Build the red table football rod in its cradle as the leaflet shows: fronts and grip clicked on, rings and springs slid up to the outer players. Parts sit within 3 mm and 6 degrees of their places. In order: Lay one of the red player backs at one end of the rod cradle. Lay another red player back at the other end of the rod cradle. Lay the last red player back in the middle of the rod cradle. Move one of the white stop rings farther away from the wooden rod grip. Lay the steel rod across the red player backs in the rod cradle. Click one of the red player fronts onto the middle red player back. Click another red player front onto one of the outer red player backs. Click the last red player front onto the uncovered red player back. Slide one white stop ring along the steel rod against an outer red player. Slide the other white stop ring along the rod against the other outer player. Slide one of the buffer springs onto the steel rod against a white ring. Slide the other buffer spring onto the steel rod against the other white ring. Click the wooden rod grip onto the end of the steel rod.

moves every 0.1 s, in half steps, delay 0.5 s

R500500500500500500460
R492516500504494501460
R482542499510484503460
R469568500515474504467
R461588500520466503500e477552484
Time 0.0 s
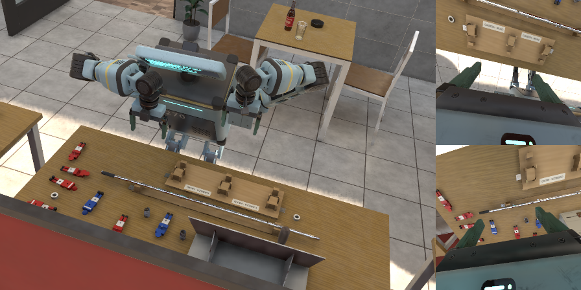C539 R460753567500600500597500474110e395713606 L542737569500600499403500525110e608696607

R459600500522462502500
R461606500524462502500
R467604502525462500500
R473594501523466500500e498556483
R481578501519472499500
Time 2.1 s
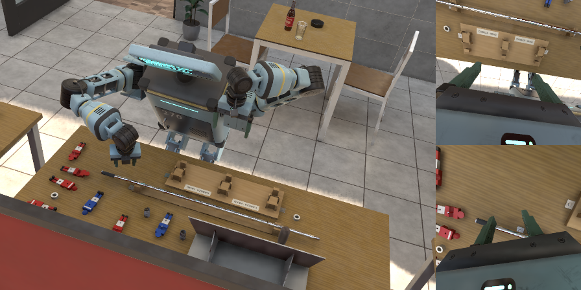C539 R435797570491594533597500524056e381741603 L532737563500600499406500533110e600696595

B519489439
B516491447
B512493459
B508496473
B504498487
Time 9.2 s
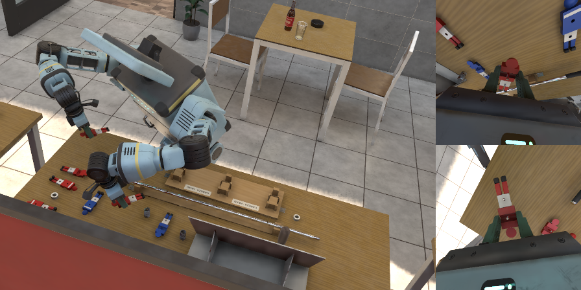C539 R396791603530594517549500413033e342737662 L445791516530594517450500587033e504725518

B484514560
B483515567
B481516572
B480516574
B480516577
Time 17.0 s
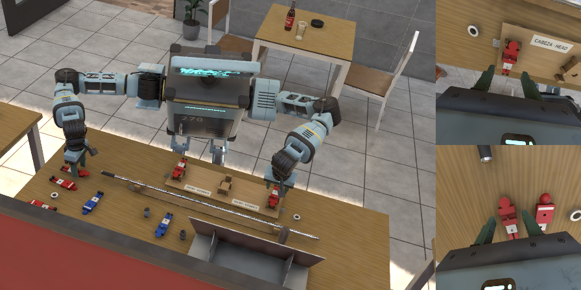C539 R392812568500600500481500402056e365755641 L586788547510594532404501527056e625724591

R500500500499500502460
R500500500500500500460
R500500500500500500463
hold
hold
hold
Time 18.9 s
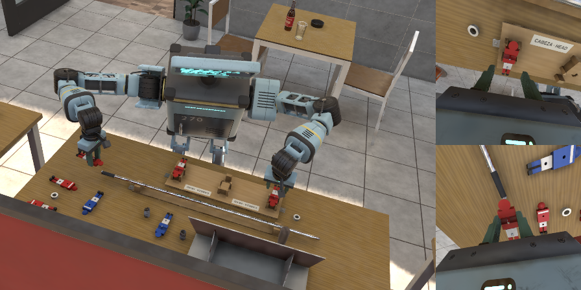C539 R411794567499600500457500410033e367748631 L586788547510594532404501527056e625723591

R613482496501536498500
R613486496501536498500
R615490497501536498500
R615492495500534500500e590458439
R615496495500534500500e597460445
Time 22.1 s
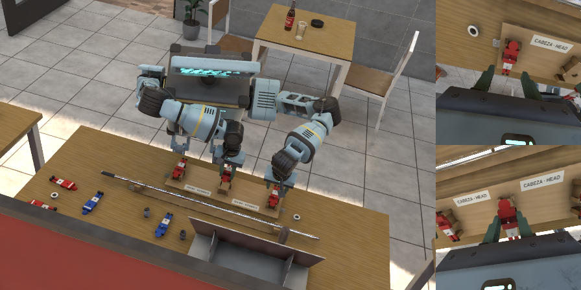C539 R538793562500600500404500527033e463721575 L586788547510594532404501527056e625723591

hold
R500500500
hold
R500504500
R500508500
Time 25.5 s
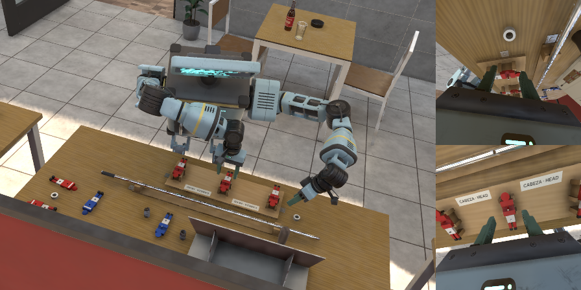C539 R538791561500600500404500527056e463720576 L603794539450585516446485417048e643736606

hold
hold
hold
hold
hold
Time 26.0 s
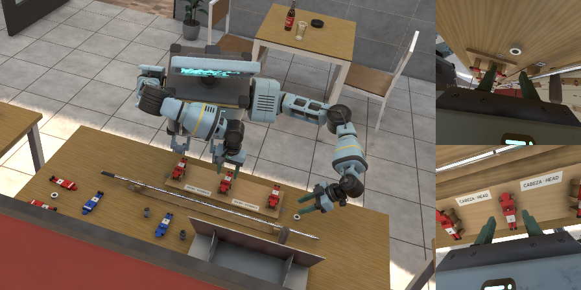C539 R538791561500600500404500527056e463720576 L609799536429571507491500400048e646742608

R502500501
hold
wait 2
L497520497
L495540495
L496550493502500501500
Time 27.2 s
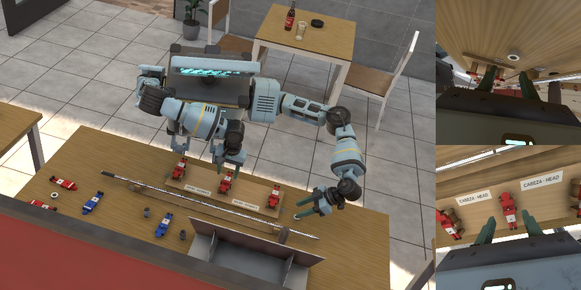C539 R539791561500600500404500527056e464720576 L608805535429570507490500400048e644744605

L500506500
R501502498
hold
hold
L502508499503500497500
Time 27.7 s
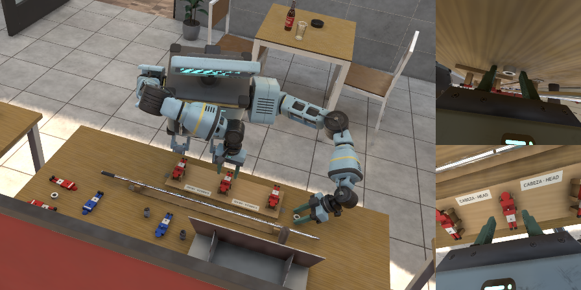C539 R539791562500600500404500527056e464720576 L608812534429570506490500400048e644747603

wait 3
L502508501501500498460
L502508501501500498460
L501508502502500499460
hold
hold
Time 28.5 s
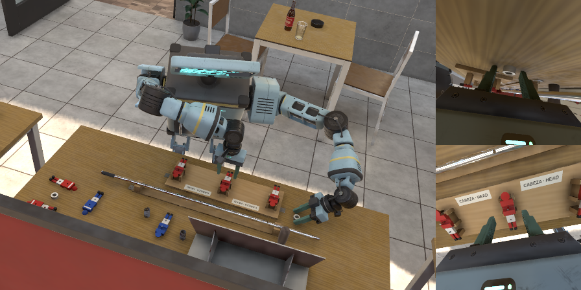C539 R538791561500600500404500527056e464720576 L608812534430571507490500400048e643747603

hold
L502488507
L504470516502502499500
L513466538500508500500
L526480567500512500500
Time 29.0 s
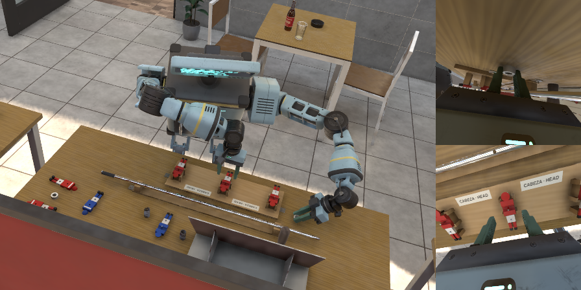C539 R539791561500600500404500527056e464720576 L608812534430571507490500400023e643747603

L535490581500514500500
L534494585502514501500
L529496578502514501500
L525496564502512501500
L520498549502508501500
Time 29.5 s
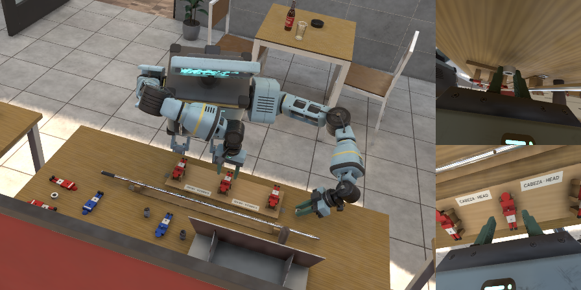C539 R538791561500600500404500527056e464720576 L611807542431571510486500401023e648745611

L514500535500506500500
L508500519500504500500
hold
L500500500
hold
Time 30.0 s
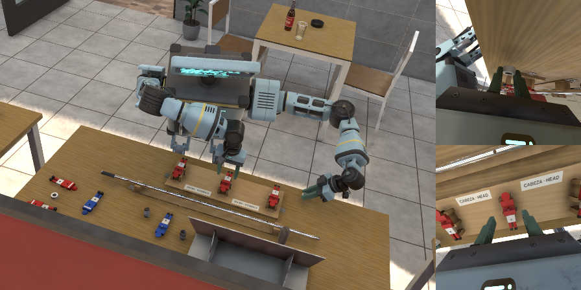C539 R539791561500600500404500527056e464720576 L620806561432571518475501403023e654748626

L500502500
L500510500
L498522499
L498528499
L501528498498500499500
L501526498
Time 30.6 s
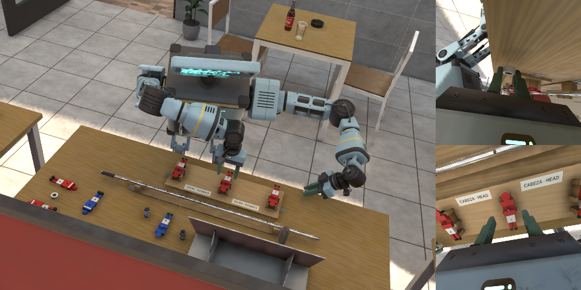C539 R539791561500600500404500527056e464720576 L621806564432571520473501404023e655749628

L498524499498500501500
L500518500
hold
hold
hold
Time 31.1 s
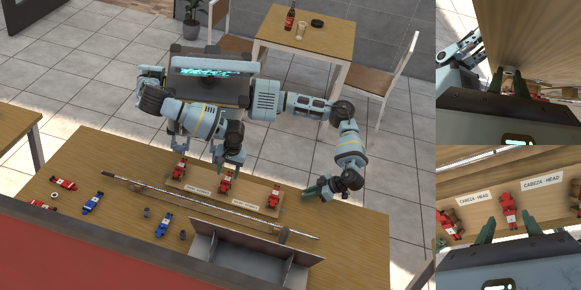C539 R539791561500600500404500527056e464720576 L620811564432571519473501404023e655749627

L498518501501500498525
hold
hold
hold
hold
hold
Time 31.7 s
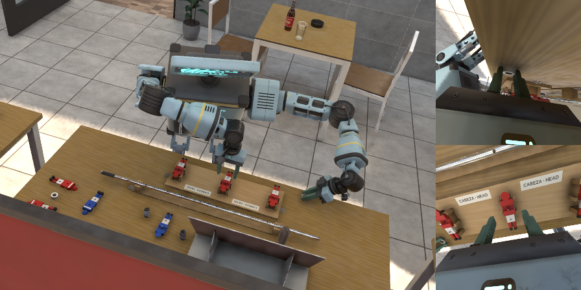C539 R538791562500600500404500527056e464720576 L620812564432570519473500404023e654749626

L497518495
hold
hold
R475502492500482500482 L496494499501498498490e504506509
R446504486500464500500 L493470494499498496500e503502511
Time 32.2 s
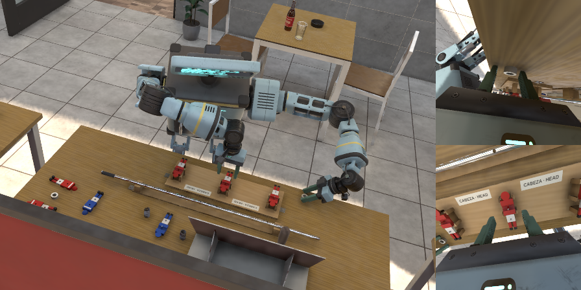C539 R539791562500600500404500527056e464720576 L621812564432570519473500404046e655750627

R420506483500448500500 L483452471495500486500e498486493
R403506483500436500500 L473452445492500473500
R394508479500432500500 L462468424493500465500
R390510478500428500500e398514502 L457482410490500460500
R390508478500426500500 L456490406490500460500
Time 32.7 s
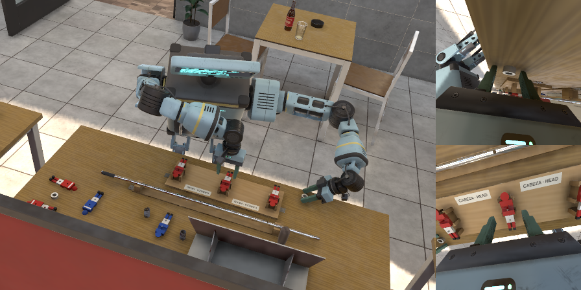C539 R536791561500600500402500522049e462720575 L621812564432571519473500404046e655750627

R390508478500428500500 L456492408490500460500
R390510478499428502500 L454494405488500460500
R392512480499428502500 L456496406488500460500
R402512481500434500500e418522530 L461496418489500462500
R416512482500442500500e432518530 L469496430492500469500
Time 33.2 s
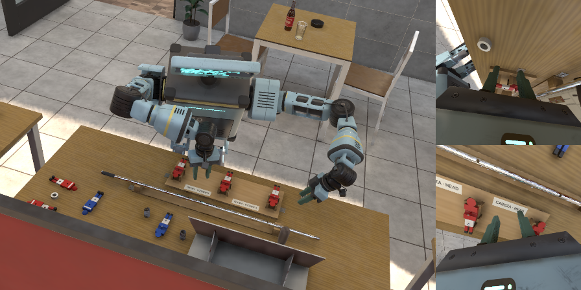C539 R510793556500600500407500463038e436724574 L612802548452587514473501404038e649740616

R437508488500454500500 L477498444493500478500e446498453
R456508493499468502500 L485502461494500484500e469512469
R478504496499484502500 L493500480496498491500e486510484
hold
hold
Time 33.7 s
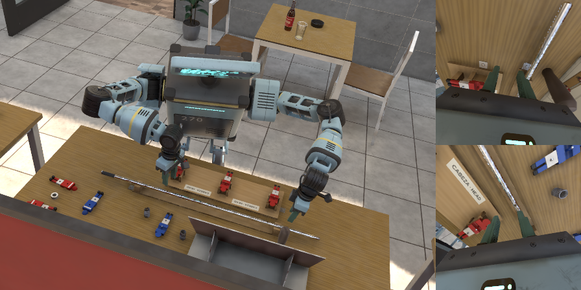C539 R478796550501600500455500411038e406732582 L599800521491599503473501404038e625727589

hold
R500526500 L499514496500502500500e502512499
R499550502500502500500 L498528491499504502500e504530491
R499554502 L500532494e504526493
R500542500 L501526498e502516494
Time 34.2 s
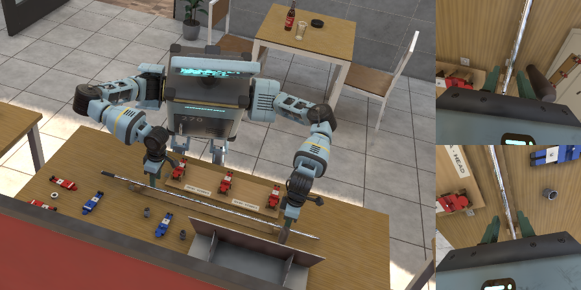C539 R470797549500600500474500403038e402734584 L595799514501600500474500403038e620728585

R502522501 L499514502
hold
R500500500 L500500500
hold
hold
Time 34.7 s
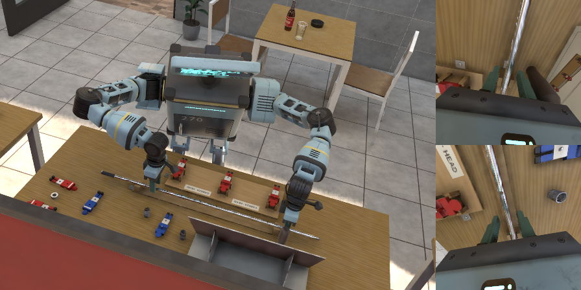C539 R470805549500600500473500404038e402737583 L595804513500600500473500404038e621733584

hold
R500500500500500500462 L500500500500500500462
hold
hold
hold
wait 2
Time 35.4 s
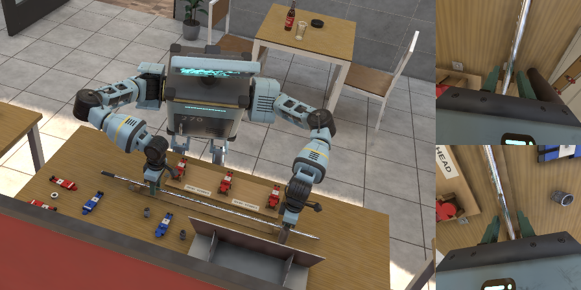C539 R470808549500600500473500404038e402738583 L595806513500600500473500404038e621734584

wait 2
R500476500 L500476500
R501452502 L501452502
R503438511 L503438511
R506440526 L506442526
R513460547 L513460547
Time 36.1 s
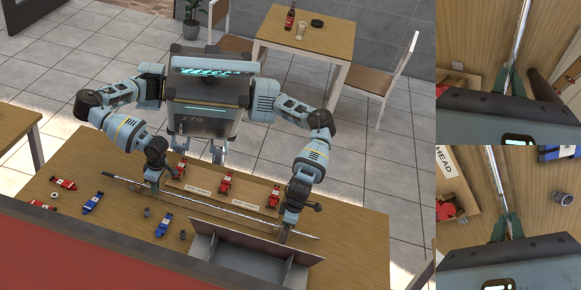C539 R470808549500600500473500404014e402738583 L595806513500600500473500404014e621734584

R518482567e495480511 L518484567
R522494576e498482508 L520496575
R522498576e501486504 L519498577
R520498573e506488502 L518498575
R518502567e509492498 L515500568
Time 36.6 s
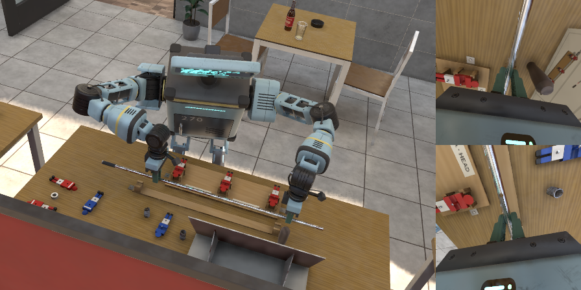C539 R471796553500600500473500404014e401733585 L596794517500600500473499404014e623728587

R515512547e507496496 L510510548
R509520523 L504518524
R504514507 L500514508
hold
hold
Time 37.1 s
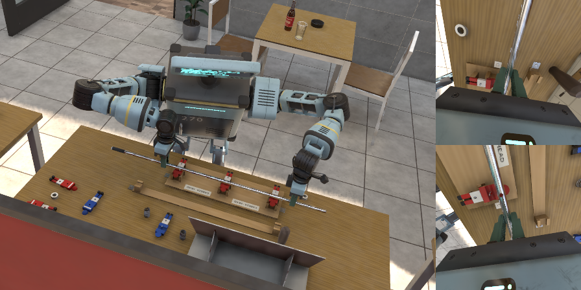C539 R477795573500600500473500404014e401729587 L602793537501600499473500404014e637726603

R502500499
L498500499
R501506496 L499504498
R501510496 L499508498
R502510499 L498508499
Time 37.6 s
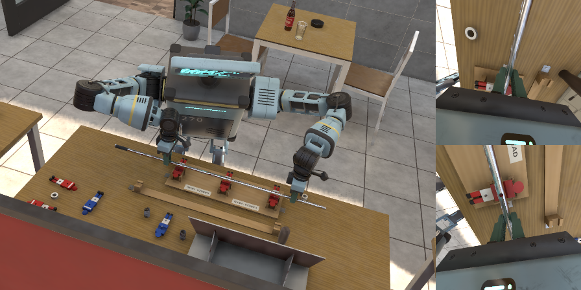C539 R478797578500600500473500404014e402729586 L604796542501600500473500404014e641727608

R502506499 L498508499
R501508498 L498508501
R501510498 L498510501
R501514498 L498514501
R502516499 L498516499
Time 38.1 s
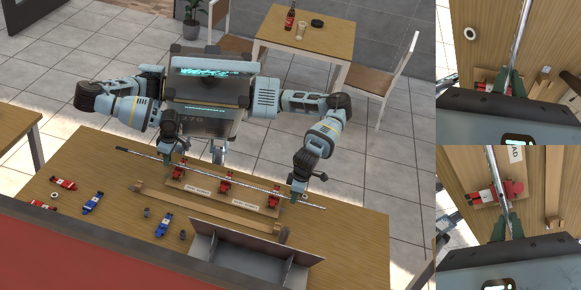C539 R478799578500600500473500404014e402730585 L604797542501600500473500404014e641728608

R502516499 L498516499
R502514499 L498514499
R502508499 L498508501
hold
L496500499
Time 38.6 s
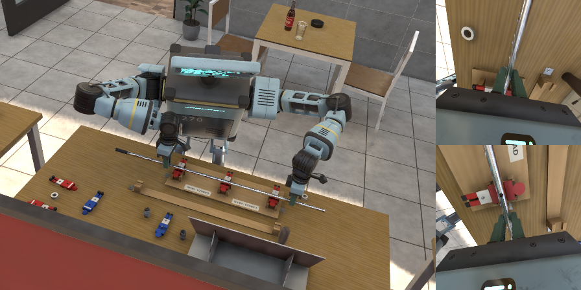C539 R478802578500600500473500404014e402732585 L604800542501600500473500404014e641729607

L496500499
R502502499500502500520 L496500499499500502520
hold
L498500501
hold
hold
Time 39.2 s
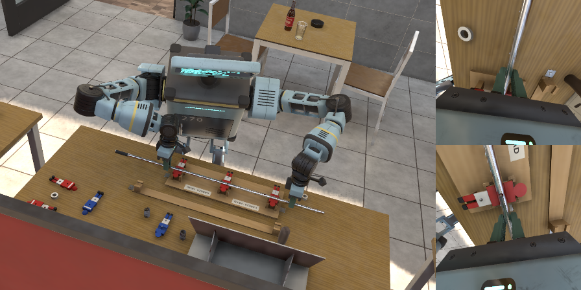C539 R478804578500600500473500404014e403733584 L604803542501600500473500404014e641729607

hold
hold
hold
R498474499500500500522 L500486500
R491450496500506500500e487472519 L501470498e501496502
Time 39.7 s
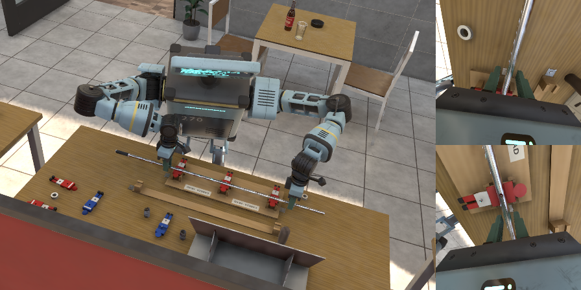C539 R479805578500600500473500404034e403733584 L603803542500600500473500404034e642730607

R459452481500532500500e462476536 L501458498e500494506
R429466463500558500500e439494550 L500456500
R409478452501574498500e433506559 L498458499
R404484448500578500500 L498464499
R404488448500580500500 L500472500
R402492448500580500500 L500480500
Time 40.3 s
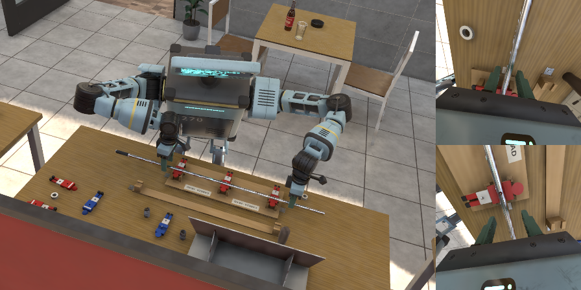C539 R477798577500600500468500405056e399729588 L604798542500600500473500404034e642729608

R400496447502580501500 L500490500
R402498448502578501500e474510535
R403498446499578502500
R404498446499578502500
R404502448500580500500
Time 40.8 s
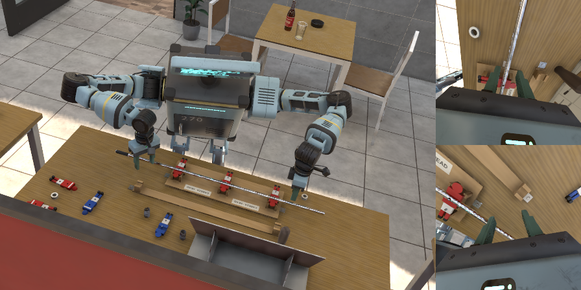C539 R452793564501600500413501450056e382734604 L603789542500600500473499404034e641726609

R404504448500580500500
R403504446499580502500e497504503
R404506446499578502500e503498495
R404506446500578500500e507498487
R403510446500578500500
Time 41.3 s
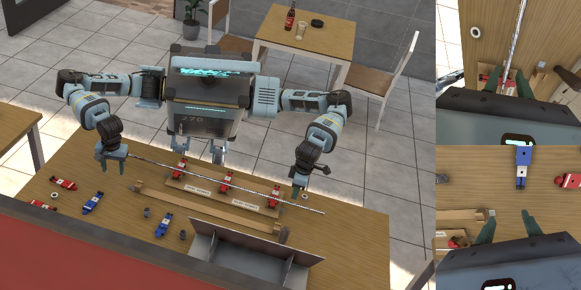C539 R427792551501600500401501517056e377737611 L603788542500600500473499404034e641726609

R404514446500578500500
R406516447500578500500
R416518451499572502500
R427520456499562502500
R445518467500548500500
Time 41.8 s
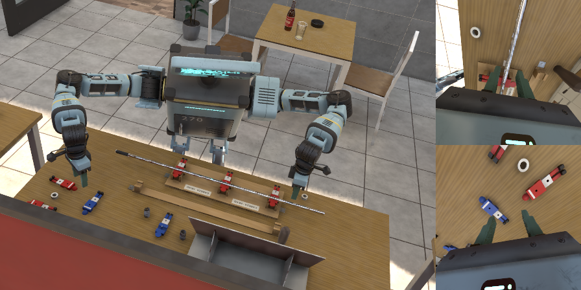C539 R397794535501600500447501585056e377738610 L603788542500600500473500404034e641726609

R463514476500534500500
R483508487499516502500
R495504495499504502500
hold
hold
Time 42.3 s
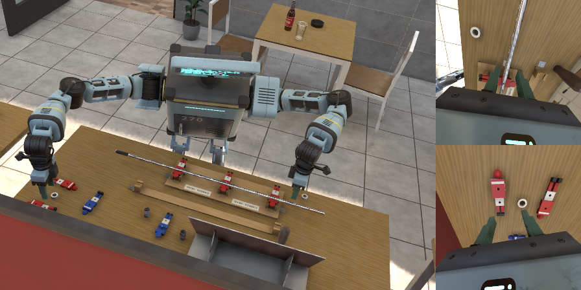C539 R373798523501600500512500599056e384742599 L603788542500600500473500404034e641726609

hold
hold
R498522499
R496544499
R496554499
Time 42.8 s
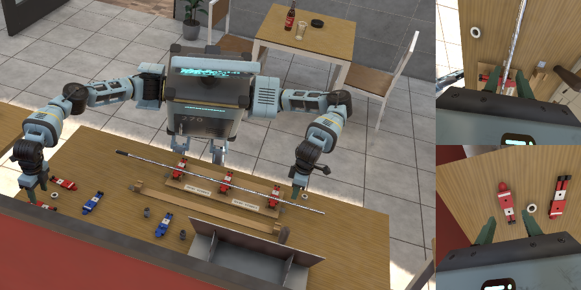C539 R369800520500600500523500597056e386743596 L603788542500600500473500404034e641726609

R497552497
R498544499
R500532500
R500518500
hold
hold
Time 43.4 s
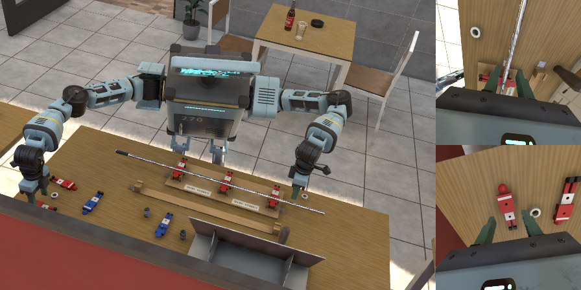C539 R369809520500600500523500597056e386747595 L603788542500600500473500404034e641726609

hold
hold
R500500500500500500460
R500500500500500500460
R500500500500500500460
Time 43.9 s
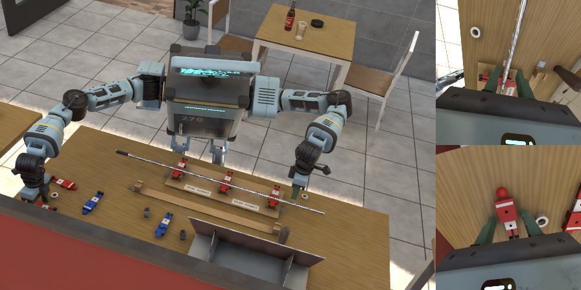C539 R369815520501600500522500597056e386749595 L603788542500600500473500404034e641726609

R500500500500500500464
hold
hold
R506474502500498500500e499480504 Le500500500
R517450505500494500500
R546442514500486500500
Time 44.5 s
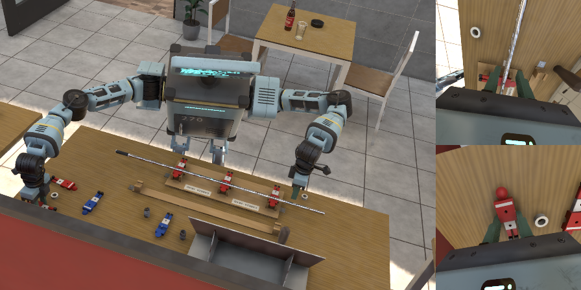C539 R369815520501600500522500597033e386749595 L603788542500600500473500404034e641726609

R574448523502478501500
R594452527502474501500
R604460529500472500500
R605466532500472500500
R606472530501472498500e499478510
R608476530501472498500e506476502
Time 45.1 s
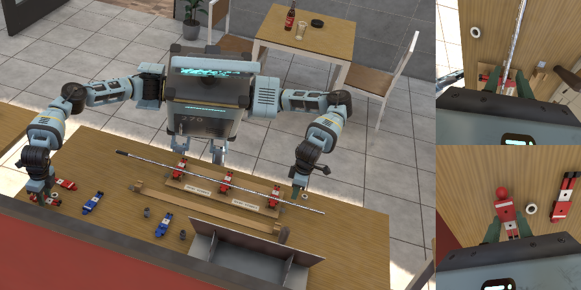C539 R376805522500600499515501599033e384744598 L603788542500600500473500404034e641726609

R610480531500472500500
R610482531500472500500
R612484531502472501500
R610486531502472499500
R610488531501472498500e532478471
